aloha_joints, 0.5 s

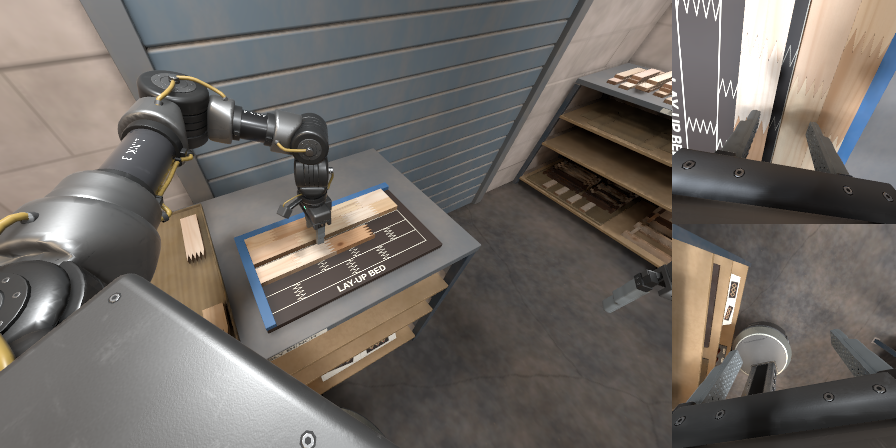R joints 119 42 -122 108 -73 17 152, 506 -330 231, 0 0 -100, 0 -100 0, 110. L joints 92 41 -110 99 -72 -1 114, 509 320 75, -2 1 -100, 55 83 0, 58. Torso joints 803. Base. Head 29 49. Camera 119 39 647, 58 32 -75, 48 -88 0
[1.603, 0.716, -1.926, 1.735, -1.261, -0.018, 1.998, 0.53, 2.079, 0.733, -2.121, 1.881, -1.272, 0.294, 2.660, 1.00, 0.803, 0.000, 0.000, 0.000, 0.502, 0.847]

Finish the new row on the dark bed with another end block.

[1.652, 1.018, -1.993, 1.869, -1.286, -0.043, 1.814, 0.53, 2.080, 0.733, -2.120, 1.882, -1.274, 0.295, 2.660, 1.00, 0.802, 0.000, 0.000, 0.001, 0.502, 0.847]
